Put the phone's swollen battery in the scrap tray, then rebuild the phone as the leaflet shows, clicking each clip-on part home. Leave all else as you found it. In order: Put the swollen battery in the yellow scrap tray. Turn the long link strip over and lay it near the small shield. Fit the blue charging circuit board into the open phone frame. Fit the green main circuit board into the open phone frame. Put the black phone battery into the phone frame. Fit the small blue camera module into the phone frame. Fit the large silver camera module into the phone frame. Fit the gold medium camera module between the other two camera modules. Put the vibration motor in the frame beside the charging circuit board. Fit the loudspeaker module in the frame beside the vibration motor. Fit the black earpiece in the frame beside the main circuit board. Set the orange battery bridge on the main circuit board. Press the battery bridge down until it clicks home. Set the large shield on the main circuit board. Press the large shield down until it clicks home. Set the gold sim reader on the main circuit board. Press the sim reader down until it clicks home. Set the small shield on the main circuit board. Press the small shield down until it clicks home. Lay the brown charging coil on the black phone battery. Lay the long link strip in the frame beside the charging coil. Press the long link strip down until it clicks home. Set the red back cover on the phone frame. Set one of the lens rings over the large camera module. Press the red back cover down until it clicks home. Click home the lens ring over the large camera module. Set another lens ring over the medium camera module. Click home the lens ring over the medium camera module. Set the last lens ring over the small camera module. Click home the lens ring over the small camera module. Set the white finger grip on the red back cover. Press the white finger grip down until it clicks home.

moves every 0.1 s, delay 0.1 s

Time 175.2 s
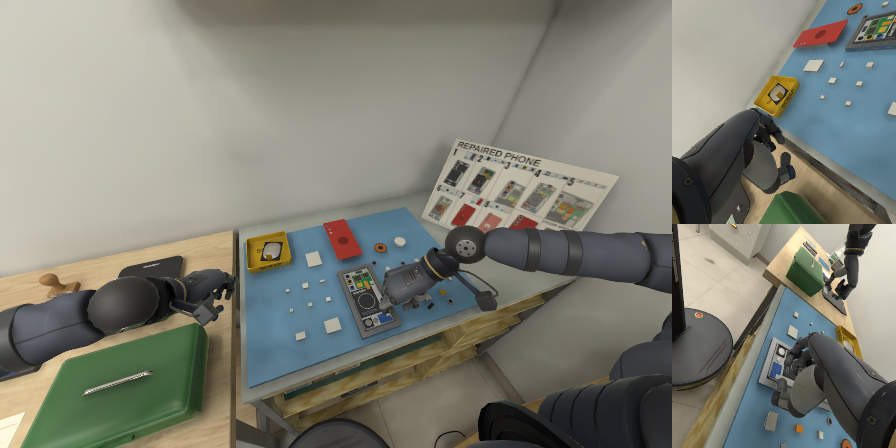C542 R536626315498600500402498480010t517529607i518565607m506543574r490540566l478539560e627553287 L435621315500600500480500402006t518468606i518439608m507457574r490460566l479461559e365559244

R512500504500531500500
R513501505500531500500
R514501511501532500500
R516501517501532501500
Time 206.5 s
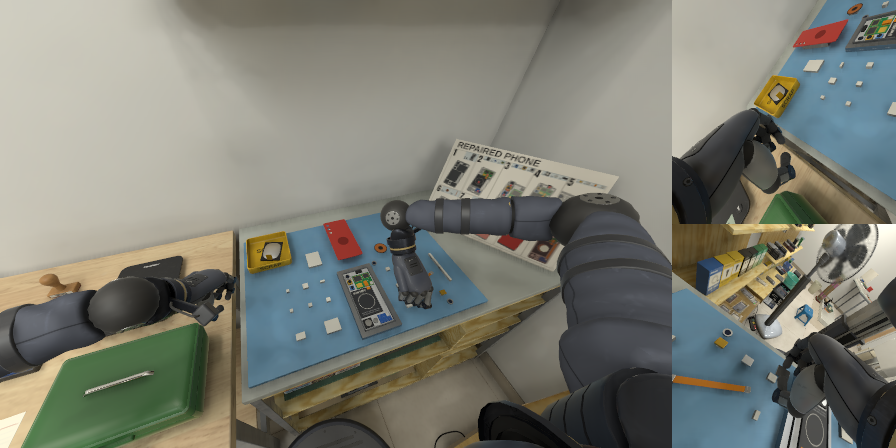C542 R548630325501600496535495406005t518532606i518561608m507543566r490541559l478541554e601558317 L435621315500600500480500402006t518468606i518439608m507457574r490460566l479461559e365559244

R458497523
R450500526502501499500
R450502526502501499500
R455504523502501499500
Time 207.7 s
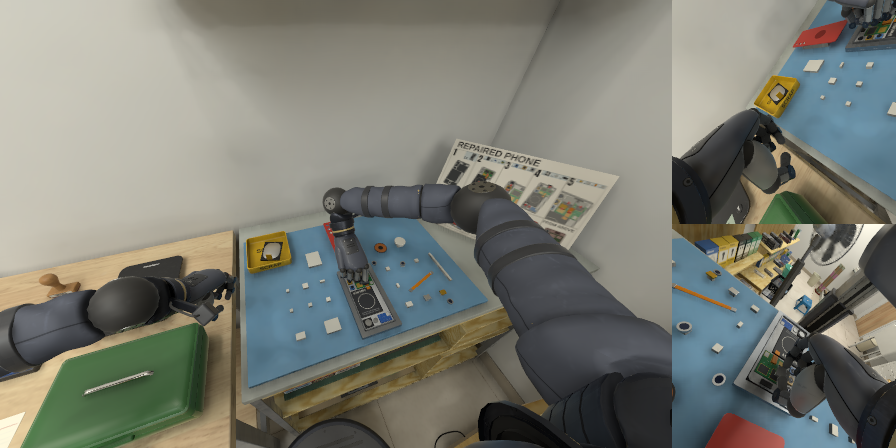C542 R515633343505600499533497406005t518532606i518561608m507543566r490541559l478541554e565562331 L435621315500600500480500402006t518468606i518439608m507457574r490460566l479461559e365559244

hold
hold
R500503500500500501500t499502499m500501500r500501499
R500507501500499501500
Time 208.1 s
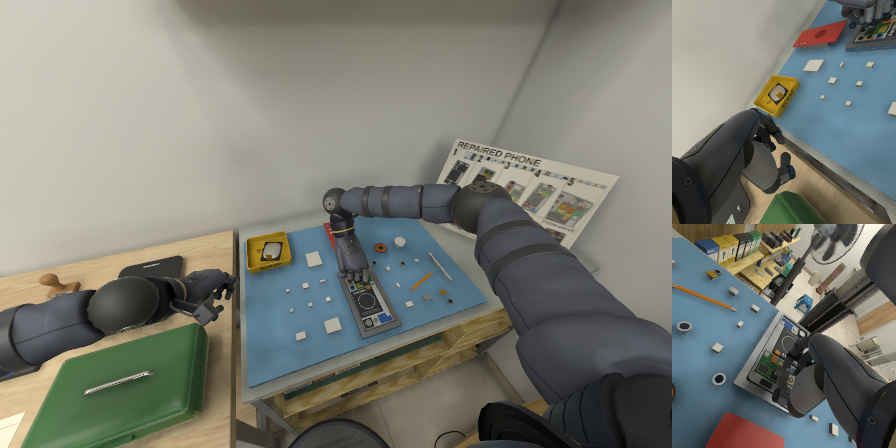C542 R515633343505600499533498406005t518532606i518561608m507543566r490541559l478541554e565562331 L435621315500600500480500402006t518468606i518439608m507457574r490460566l479461559e365559244

R501508501
R500507500
R500505499
Ri500497499
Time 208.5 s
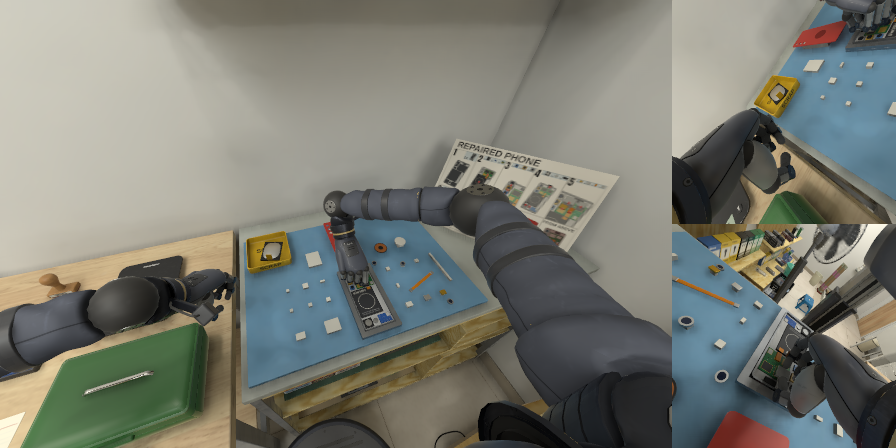C542 R515636343504600499534498406005t518532607i518561608m507544566r490541559l478541553e565563331 L435621315500600500480500402006t518468606i518439608m507457574r490460566l479461559e365559244

Rt500501500i500499500
R500500500t500499500i500501500
Rt500497500i500502500
hold
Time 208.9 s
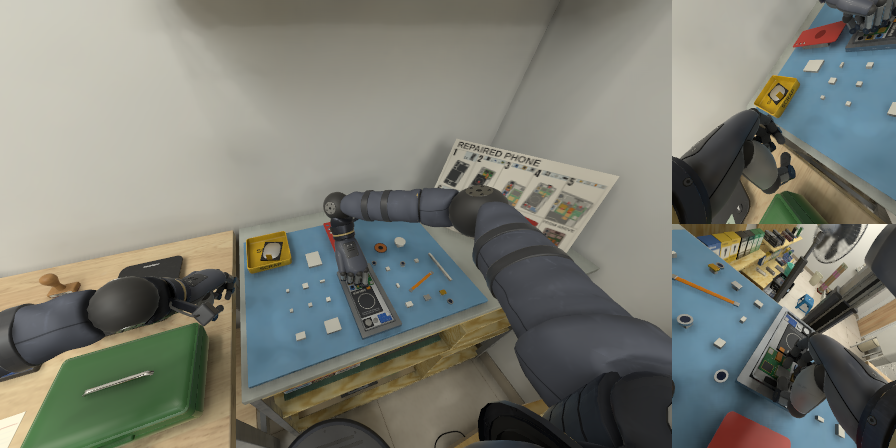C542 R515637343504600499534498406006t518532607i518561608m507544566r490541559l478541553e565564331 L435621315500600500480500402006t518468606i518439608m507457574r490460566l479461559e365559244

Rt500498500i500502500
hold
R500498500
R500496500t500504500i500495500m500499508r500499507l501498506
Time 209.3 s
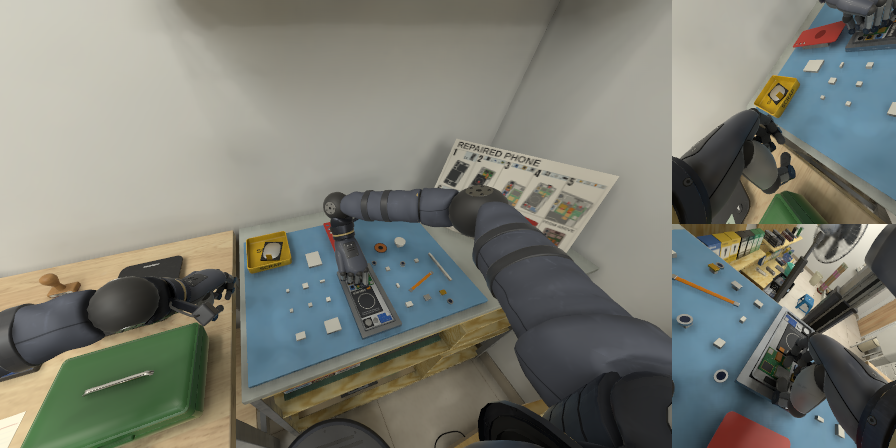C542 R515637343504600500534498406009t518530606i518563608m507544566r490541559l478541553e565564331 L435621315500600500480500402006t518468606i518439608m507457574r490460566l479461559e365559244

R500495500499500502500
R500497500497500503500t500504500i500495500r500499506
R500498500t500503500i501495500l500500502
R500500500499501501500i501495500
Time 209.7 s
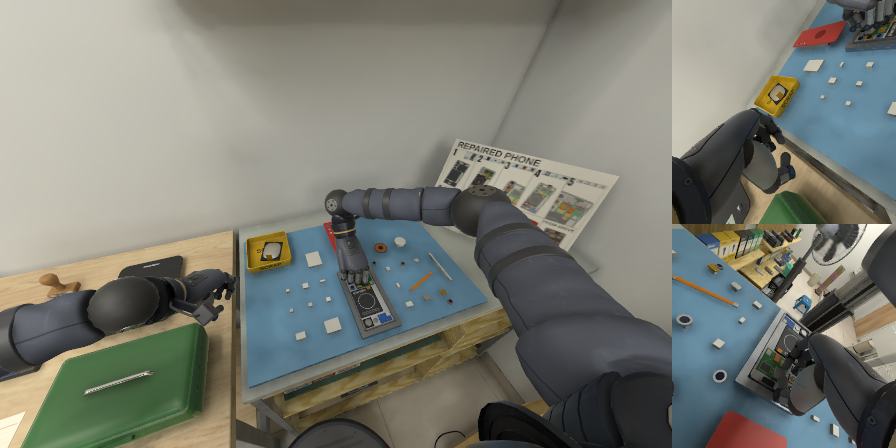C542 R515635343501600497534497406002t518534606i518558608m507543574r490540565l479539559e565563331 L435621315500600500480500402006t518468606i518439608m507457574r490460566l479461559e365559244

Rt500502500i501495500
R500500500500500500500t500503500i500495499
R500501500t500503500
R500502500t500503500i500498500
